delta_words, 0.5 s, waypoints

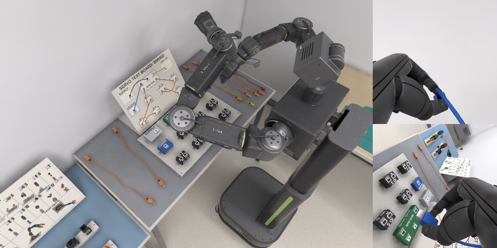R 165 966 886, -27 94 20, -66 -3 -75, 5, tips 13 27 104, 13 51 105, 6 38 52, -9 36 47, -18 35 42. L 52 659 924, -25 56 79, 45 79 -42, 3, tips 13 -27 105, 13 -47 105, 5 -38 53, -9 -36 47, -18 -35 43. Base. Camera 2067, -1 84 55, 100 2 0

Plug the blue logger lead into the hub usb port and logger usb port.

R left 9 down 7 near 6 tipaway 1 tipright 1 close 5t502517493i503482493r500499500l500500500 L left 2 up 15 near 2 tipaway 2 ccw 1 tipleft 1 close 3t502480493i504518491m500500500r500500500l500500500 B500500500
